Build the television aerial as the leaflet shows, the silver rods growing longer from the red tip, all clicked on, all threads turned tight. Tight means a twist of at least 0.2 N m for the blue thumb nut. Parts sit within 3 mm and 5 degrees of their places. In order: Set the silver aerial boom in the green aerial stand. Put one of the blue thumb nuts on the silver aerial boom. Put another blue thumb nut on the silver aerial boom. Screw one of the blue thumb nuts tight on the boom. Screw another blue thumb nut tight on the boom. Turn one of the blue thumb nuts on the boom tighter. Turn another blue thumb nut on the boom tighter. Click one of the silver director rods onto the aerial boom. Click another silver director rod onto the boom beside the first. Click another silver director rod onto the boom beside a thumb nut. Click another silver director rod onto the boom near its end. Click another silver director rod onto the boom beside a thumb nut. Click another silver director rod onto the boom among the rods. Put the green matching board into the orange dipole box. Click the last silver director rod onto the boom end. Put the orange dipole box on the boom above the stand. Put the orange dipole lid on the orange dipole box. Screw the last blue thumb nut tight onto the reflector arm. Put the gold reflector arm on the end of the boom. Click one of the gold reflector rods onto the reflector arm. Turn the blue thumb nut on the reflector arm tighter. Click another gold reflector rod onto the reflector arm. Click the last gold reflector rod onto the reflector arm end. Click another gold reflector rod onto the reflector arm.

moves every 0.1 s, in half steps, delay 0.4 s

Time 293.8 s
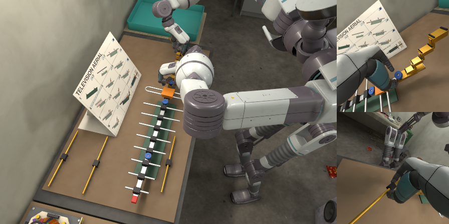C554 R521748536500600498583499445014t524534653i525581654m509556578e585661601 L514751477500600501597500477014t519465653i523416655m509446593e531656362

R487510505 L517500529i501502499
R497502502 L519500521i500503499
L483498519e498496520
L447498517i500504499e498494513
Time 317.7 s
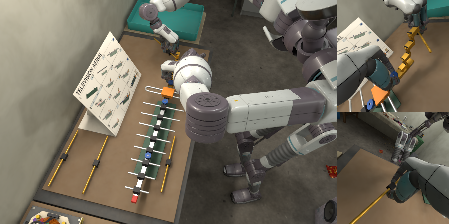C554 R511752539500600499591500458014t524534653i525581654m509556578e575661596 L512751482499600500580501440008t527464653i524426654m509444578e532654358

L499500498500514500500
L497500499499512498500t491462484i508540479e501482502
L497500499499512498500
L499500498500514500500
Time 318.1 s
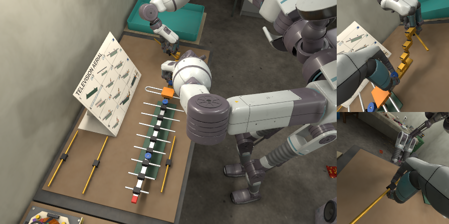C554 R511752539500600499591500458014t524534653i525581654m509556578e575661596 L512751482500600501574501433008t527464653i524426654m509444578e533653356

L499500498500514500500
L499500498500514500500
L499500498500512500500t490461484
hold
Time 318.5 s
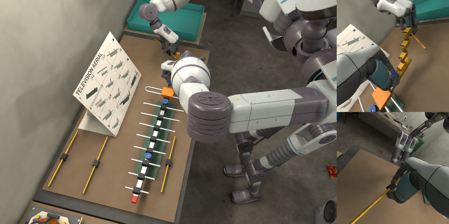C554 R511752539500600499591500458014t524534653i525581654m509556578e575661596 L512751482500600501569500427008t526464653i524426654m509444578e533650356

hold
R500482500500498500500 Lt496473490i505529487
R501462497500496500500 Lt499492498i502509497
R500438493500490500500 Lt501500500i499500500
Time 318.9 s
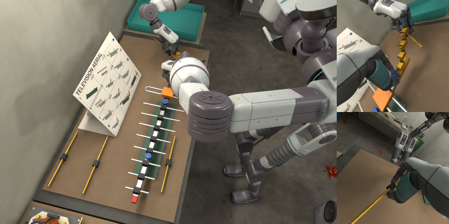C554 R511752539500600499591500458014t524534653i525581654m509556578e575661596 L512751482499600501563501422009t525464653i524426654m509444578e533649356

R501420486500482500500 L503498501t500501500i498500500
R503410470500476500500e489474493 L500480500i499500500
R506414455500476500500e477468485 L499462498500498500500i500500499e505466497
R507426433500474500500e465470477 L490450487500490500500t500502499i499498499e509460488
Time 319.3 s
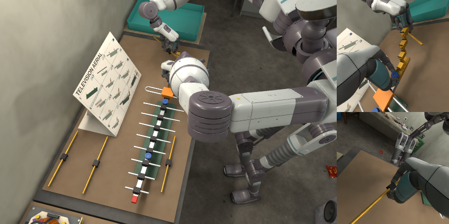C554 R512746539500600499592500460014t524534653i525581654m509556578e576659597 L512751482499600501563501422010t525465653i526425655m509444578e533649356

R509446418501474497500e454476469 L478452471499480498500t499505500i499492500m500500502e512468477
R510476403501476497500e442482460 L456464449499472498500t498508500i498488500m500501509e515478463
R508500400499476498500e437486453 L439480432500466500500t497510500i498487500m500501506e516492453
R508522400499474498500e432494448 L432494421500462500500t497510500i498488500m500500507e517502450
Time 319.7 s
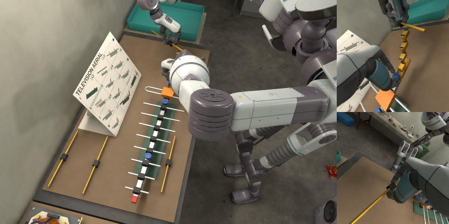C554 R512727531499600498597501476014t524534653i525581654m509556578e572653594 L512746482499600501564501423012t525466653i524424654m509444578e534643355

R507538405500474500500e430506441 L435502418500462500500t498510500i499489500m500500507e516506453
R508556423498476501500e441512447 L437504417500462500500t499506500e517504455
R507568442497478499500e453518456 L440508415500462500500m500500504e517508458
R508568463497482499500e463522466 L443510413498462501500e518508459
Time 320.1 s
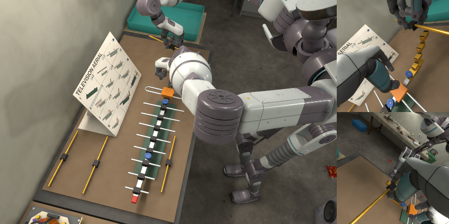C554 R514723511500600499600500495014t524534653i525581654m509556578e558650584 L502739470500600501579500439027t523476653i522410654m509445585e538641345

R506558478498488501500 L443510413498462501500e515512463
R503544489498494501500 L443510413498462501500e514512469
R501530495 L445510412498464501500e515506470
R500514500 L445508412498464501500e514504473
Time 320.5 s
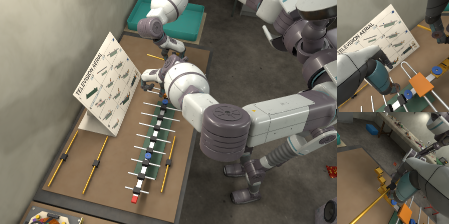C554 R516736495501600499599499513014t524534653i525581654m509556578e547654574 L488740451501600501593500464039t521483653i521402654m509445592e542643335

R501506502500500500500 L445510412498462501500e512506477
L442506414498462501500e509506483
L437502414498462501500e506508487
L438506416498462501500e504510491
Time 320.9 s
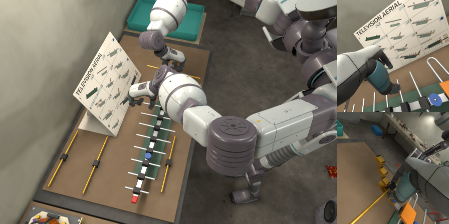C554 R516745493501600498599500517014t524534653i525581654m509556578e545657572 L476742431500600501600500491039t521483653i521402654m509445593e545645328

L438510418498462501500e499512498
L434514420498462501500e496512505
L433524423499462498500e489522513
L431530427498462501500e486526520
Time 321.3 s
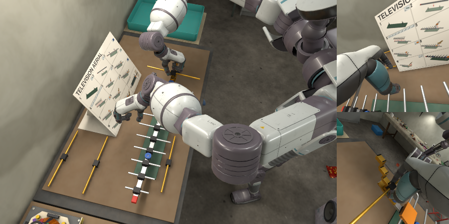C554 R517745493501600498599500517014t524534653i525581654m509556578e545657572 L463744412500600501598500520039t521483653i521402654m509445593e547647325

L433538430498464501500e481534527
L434542437498466501500e478538534
L440544442498466501500e479542536
L452544454498470501500e480540537
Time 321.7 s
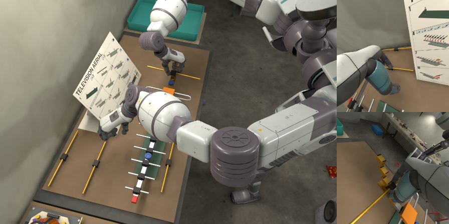C554 R517745493501600498599500517014t524534653i525581654m509556578e545657572 L449747394501600502588499548039t521483653i521402654m509445593e545652327

L464540468498478501500
L481534483498488501500
L493530497499494503500
L499516503
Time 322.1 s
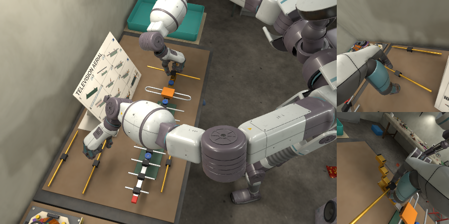C554 R516745493501600498599500517014t524534653i525581654m509556578e545657572 L435757380501600502572498569039t521483653i521401654m509445593e541660334

L501506502498500501500
hold
L500500500
hold
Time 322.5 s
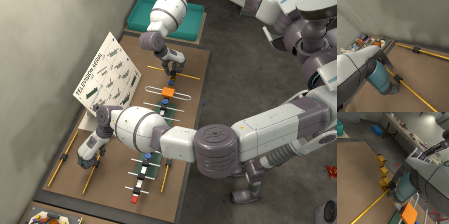C554 R516745493501600498599500517014t524534653i525581654m509556578e545657572 L431764377500600501566499575039t521483653i521401654m509445593e539665338

hold
hold
R500498500t505539485i506461482 L502498499
hold
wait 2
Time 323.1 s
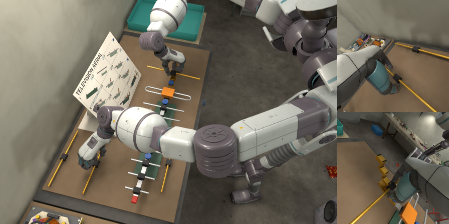C554 R516745493501600498599500517014t524534653i525581654m509556578e545657572 L432764377500600501566500575039t521483653i521401654m509445593e539665338

R501508497500494500500 L500516500t500497500i500502500
R502514496500488500500 L499530498t500494500i500505500
R501514497500490500500 L499534498e496516509
R499510498 L498526501t500496500i501505500e496510509
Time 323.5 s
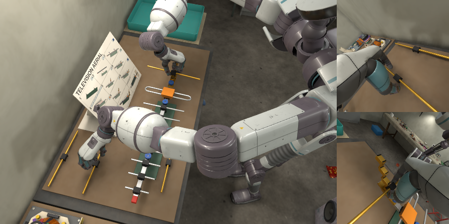C554 R516745493501600498599500517014t523534653i524580654m509556578e545657572 L432764377500600501566500575039t521483653i521401654m509445593e539665338

R500510500 L499518503500494500500t500497500i501505500e495510512
R501512502 L501510502500488500500
R500516500 L501502502500480500500t500497500i500504500
R500520500 L500500500500474500500i500504500
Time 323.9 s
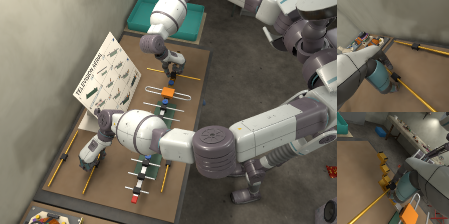C554 R517748492501600498597500523014t523534653i523580654m509556578e544658570 L431770377500600501566499575031t521478653i522406654m509445593e539668339

R500520500 L500502500500474500500t500497500i500504500
R500526500 L499502503500476500500t500497500i500504500
R500526500t503540484i507462483 L498502501497484499500t500497500i500504500
Lt500497500i500504500
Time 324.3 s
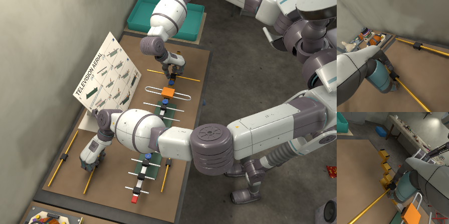C554 R517750492501600498597500523014t523534653i524580654m509556578e543659570 L432771377500600501555499584026t521475653i522412655m509445593e537670343

Lt500497500i500504500
L497502499500500500500t500497500i500504500
Lt500501500i500501500
Lt501486497i502514496m500500498
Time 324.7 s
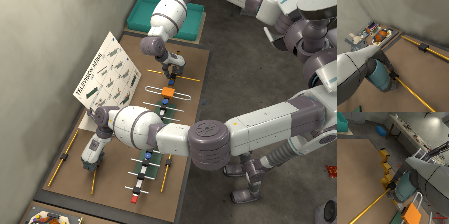C554 R517750492500600498597500523014t523534653i523580654m509556578e543660570 L432771377500600501545500589020t521471653i523416655m509445593e536672347

Lt503470491i505529489m500501496
Lt504459485i507538483
L494500501m500500496
L494502501t506460485i507538483m500500496
Lt507460485i506539483m500500496
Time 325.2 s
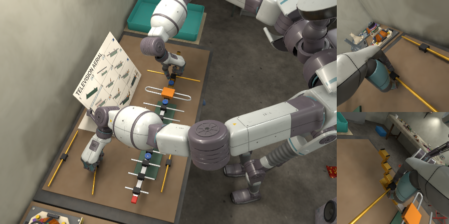C554 R517750492500600498597500523014t523534653i523580654m509556578e543660570 L432771377500600501545500589017t521470653i523420654m509445591e536672347

Lt507459485m500500496
hold
Lt508459484m500500496
R498516501t501521494i503480494 L496492500
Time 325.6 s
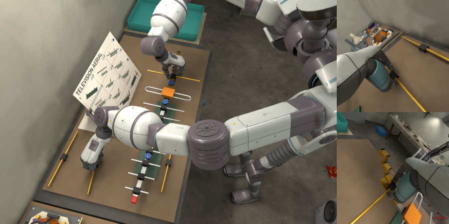C554 R517750492500600498597500523014t523534653i523580654m509556578e543660570 L432771377500600501545500589014t519467652i524420654m509446586e536673347

R498502501t501500500i500499500 L496474500i507540482m500499497e500476496
R500496500t500499500i500501500 L501450502e502460487
R500496500 L508426502e507450480
R500488500t501500500 L523414507500504500500e513444467
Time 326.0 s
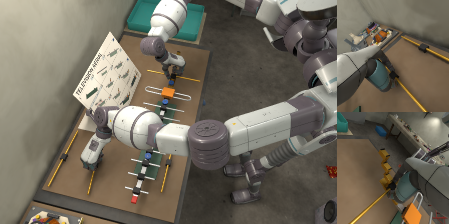C554 R517750492500600498597500523014t523534653i523580654m509556578e544660570 L432771377500600501545500589014t520467652i524420654m509446582e536672347

R502472499t501499500i500499500 L545418513500510500500e519440454
R500450504t501495500i500502500m500500501e507476508 L568436520501520497500e530446438
R495428515t500491500i499509500m500499506e514466512 L582446524501528497500e536446432
R489420528t499491500i499511500m500500507e521466520 L590460530501532497500e538454435
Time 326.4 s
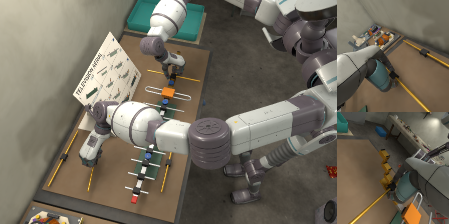C554 R517750492501600498597500523018t522532653i523584654m509556578e544659570 L432758378499600500545500589015t520468652i523421654m509445579e537661342

R485418541i499507500m500500507e527468526 L592468541501532497500e536462446
R479428559503500501500t499498500m500500507e532476530 L587472553501534497500e529468459
R472446575m500499506e534484531 L580476564501534497500e520474474
R467478582m500499505e531496528 L573480573501534497500e512476488
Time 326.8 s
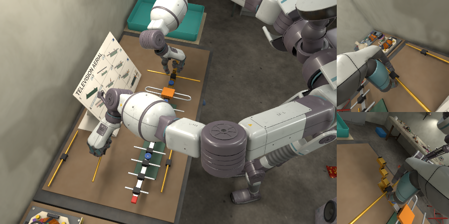C554 R516737495500600498597500523027t523525653i522589654m509555582e547653574 L447744382499600500559500581015t520468652i523421654m509445579e545650328

R461508584e526506524 L567480581501534497500t509459484i508539482m500499499e505480497
R464538580e517516518 L560482585502534499500e497482511
R469564569e510524513 L556486590501534497500e492484518
R474576562e507528508 L551484590501534497500e487488524
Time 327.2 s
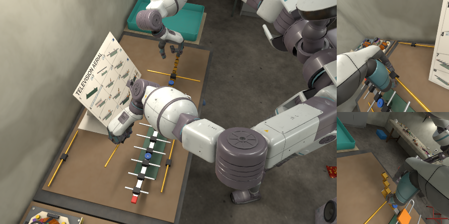C554 R511723508500600498597501523032t522521653i522594654m509554591e555649581 L466738394499600500577501564015t520468652i523421654m509445579e549643322

R481582553e504528507 L550484591502532499500e487488529
R489578544e502526503 L551486590502532499500e485488530
R493566535e501522502 L554486591502534499500e484488533
R495552524e500516500 L556488590502534499500e483490534
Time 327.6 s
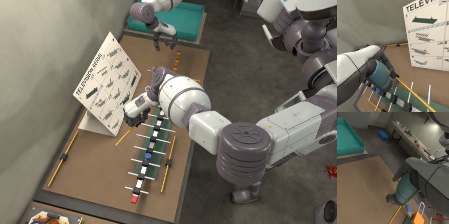C554 R504732524501600498597500523032t522521653i522594654m509554592e558653584 L479734413499600500591501542015t522468653i523421654m509444579e548640326

R499540514 L557490587500534500500e483490538
R500524507 L557490587500534500500e483490538
R499510503 L560490585502532499500e483496538
L562492584502532499500e483494542
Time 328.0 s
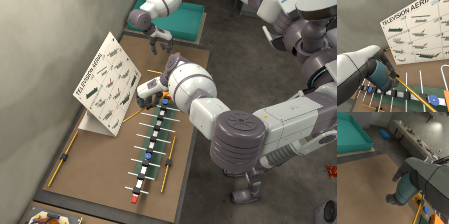C554 R501747533501600498597500523032t522521653i522594654m509554592e558658584 L490731433499600500598500518015t522468653i523421654m509444579e544637333

L560494585502534499500e483498545
L557494587502534499500e482496552
L554502591501532497500e479502559
L543502596502532499500e479504563
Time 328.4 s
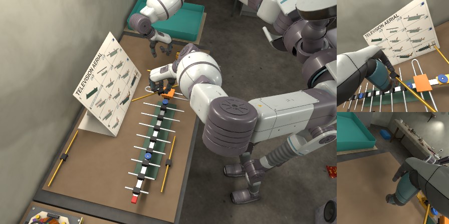C554 R501752535500600499597500523032t522521653i522594654m509554592e558659584 L503728452499600500600501493015t522468653i523421654m509444579e540635342

L529506599502534499500e480508568
L516514597500534500500e480516568
L502518594502530499500e483518569
L494522580503526501500
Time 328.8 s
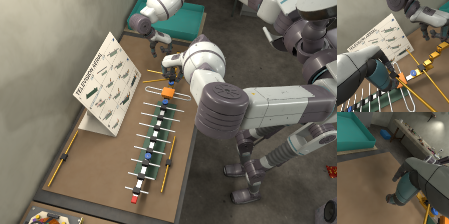C554 R501751535500600499597500523032t522521653i522594654m509554592e558659584 L515728472500600500595500469015t523468653i523421654m509444579e536634356

L492532561503522501500t505459484
L492532537503516501500
L496530516502510499500
L498522504
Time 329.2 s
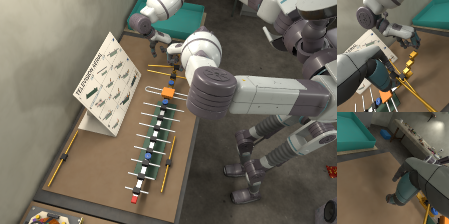C554 R501751535500600499597500523032t522521653i522594654m509554592e558659584 L518731493500600500585500447015t523468653i523421654m509444579e532638371

L497510499
hold
hold
hold
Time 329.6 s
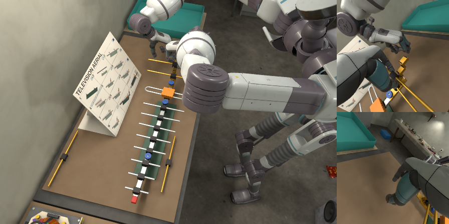C554 R501752535500600499597500523032t522521653i522594654m509554592e558659584 L517737500500600500578500438015t521468653i523421654m509444579e531643374

hold
hold
L502498499
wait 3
L501510502500506500500e500498500
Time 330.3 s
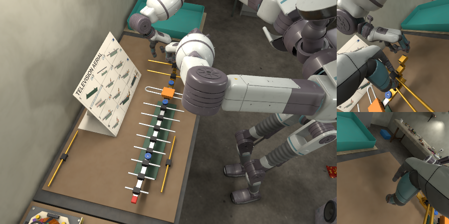C554 R501752535500600499597500523032t522521653i522594654m509554592e558659584 L517738500500600500579500438015t521468653i523421654m509444579e531644374

L501516502500508500500
L500516500500506500500
L500514500
L500512500
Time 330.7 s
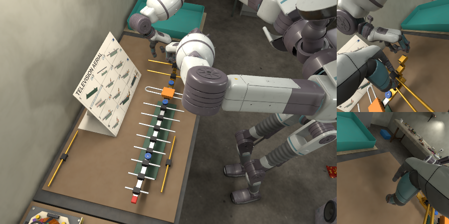C554 R501751535500600499597500523032t522521653i522594654m509554592e558659584 L517738500500600500578500437015t521468653i523421654m509444579e531643374

L500512500
L500516500
L500518500
L500524500
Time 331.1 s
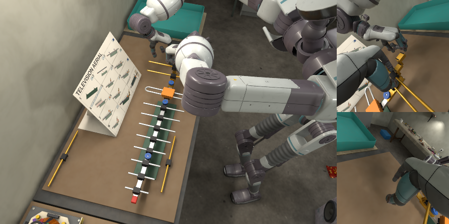C554 R501752535500600499597500523032t522521653i522594654m509554592e558659584 L517742500500600500576500435015t521468653i523421654m509444579e530645374

L500530500500500500500
L500530500t505459484i508539482
hold
L500528500
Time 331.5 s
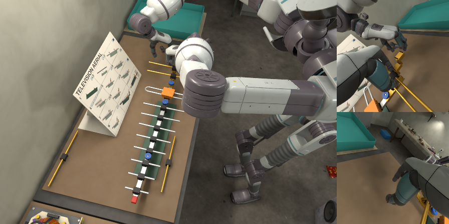C554 R502751534500600499597501523032t522521653i522594654m509554592e558659584 L517743500500600501576501435015t521468652i523421654m509444579e530647374

hold
Rt500498500i500503500 L500526500t504469490i506531488
Rt500496500i500505500 L500514500t501489498i502511498e499500503
L501502502t499500500i499500500e501490502
L506500506t496500499i494500499
L502498503t498500499i498500499
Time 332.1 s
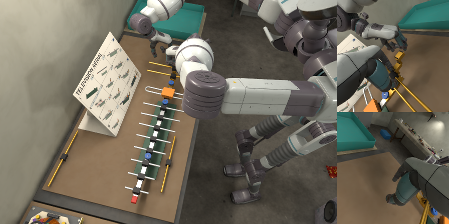C554 R502751534500600499597500523032t522521653i522594654m509554592e558659584 L517743500500600501576501435015t521467652i523421654m509444579e530648374

L503484501t500500499i498500500
R501498497 L501466497t501502500i499498500
R500486488 L499458487500498500500t501505501i498494500m500501504
R500472477 L497462472502494499500t501508501i499489500m500502509e509472472
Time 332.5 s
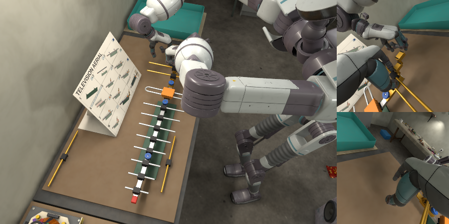C554 R501752535500600499597500523038t522518653i522598654m509554592e558659584 L517743500500600500576500435019t520470652i524419655m509444579e530646374

R500456456 L495470445503486498500t501509501i499488500m500502509e512476446
R501448434499502498500 L491476419503480498500t500508500i499490500m500501508e517482423
R498446418495512499500 L484482403504476495500t500505500m500500506e521492411
R498452410491524496500 L474490397504474495500e525500409
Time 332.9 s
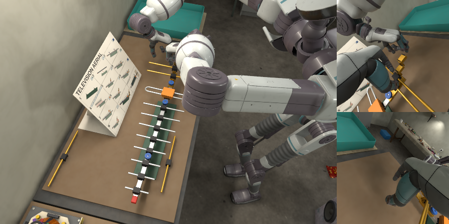C554 R501749533500600499597501523038t522518653i522598654m509554592e557658584 L517736498500600501577501436024t521474653i522414655m509445581e531641370

R498462406489530497500 L458496402505474497500e528504409
R497472404486530499500 L444498410505474497500e528504418
R499486401483530499500 L437502417504472495500e525508436
R498490399484530500500 L430500421503472498500e523510445
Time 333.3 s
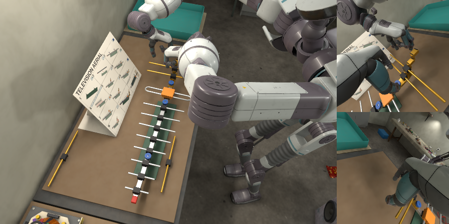C554 R501738518500600496599501517038t522518653i522598654m509554592e552655579 L514731480502600504586501449038t521482653i521402655m509446591e536639352

R497496397486532499500 L425502424504474500500e522512450
R500506398484532500500 L424508427505474497500e518516457
R502502397483530503500e486508485 L419502430506472499500e518510464
R506506396484530505500e486508485 L421504430504472500500e515514470
